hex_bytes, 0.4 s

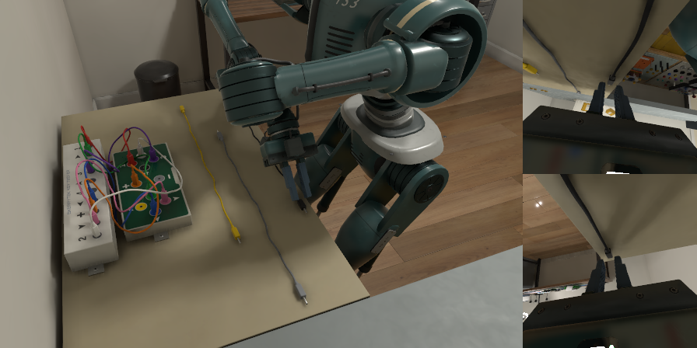R -91 602 1125, -23 71 66, -94 2 -35, 18. L 80 604 665, 25 70 -67, 94 0 35, 18. Base. Camera 634, 0 64 77, 100 1 0

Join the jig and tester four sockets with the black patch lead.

88280188480A7FD80BD68881804886800800800D68800800800
